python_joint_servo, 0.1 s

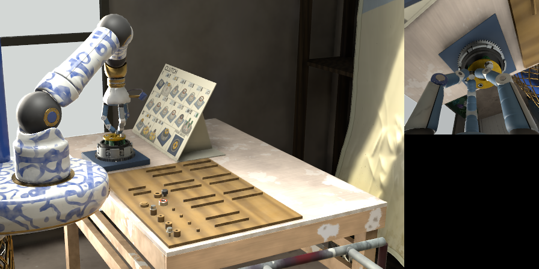R joints -38 54 46 80 -40 65 -135, 292 494 110, 0 -2 -100, -70 -71 1, 14, tips 0 -14 147, 13 8 147, -13 8 147. Torso joints 532. Base. Camera 144 -1590 708, 20 94 -29, 98 -21 1
arm.servo_j([-0.662, 0.936, 0.803, 1.396, -0.705, 1.126, -2.359])
arm.gripper.move(0.014)
arm.move_thumb(0.000, -0.014, 0.147)
arm.move_index(0.013, 0.008, 0.147)
arm.move_middle(-0.013, 0.008, 0.147)
torso.move(0.532)
base.move(0.000, 0.000, 0.000)

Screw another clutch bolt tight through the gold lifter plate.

arm.servo_j([-0.633, 0.963, 0.866, 1.401, -0.772, 1.148, -2.683])
arm.gripper.move(0.005)
arm.move_thumb(0.000, -0.009, 0.147)
arm.move_index(0.009, 0.005, 0.147)
arm.move_middle(-0.009, 0.005, 0.147)
